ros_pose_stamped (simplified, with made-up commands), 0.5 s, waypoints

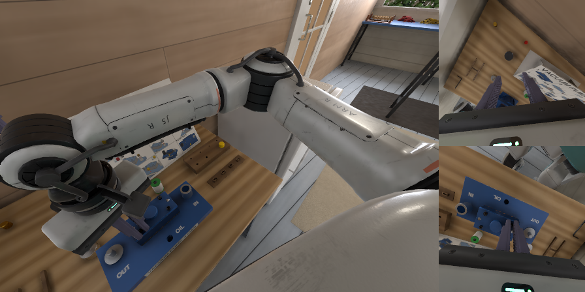R 318 79 933, 0 0 -100, -59 81 0, 8. L 540 282 1088, 0 0 -100, 91 -41 0, 54. Base. Camera 143 -34 1312, 63 -29 -72, -42 -91 0
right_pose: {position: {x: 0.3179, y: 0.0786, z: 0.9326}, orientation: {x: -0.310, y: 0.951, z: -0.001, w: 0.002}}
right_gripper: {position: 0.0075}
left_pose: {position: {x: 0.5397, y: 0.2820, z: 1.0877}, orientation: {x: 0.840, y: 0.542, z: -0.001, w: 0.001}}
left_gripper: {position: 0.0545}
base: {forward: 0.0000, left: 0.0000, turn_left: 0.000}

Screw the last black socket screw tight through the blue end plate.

right_pose: {position: {x: 0.3182, y: 0.0786, z: 0.9333}, orientation: {x: 0.240, y: 0.971, z: 0.001, w: 0.000}}
right_gripper: {position: 0.0004}
left_pose: {position: {x: 0.5387, y: 0.2813, z: 1.0871}, orientation: {x: 0.840, y: 0.542, z: -0.001, w: 0.001}}
base: {forward: -0.0002, left: 0.0000, turn_left: 0.000}
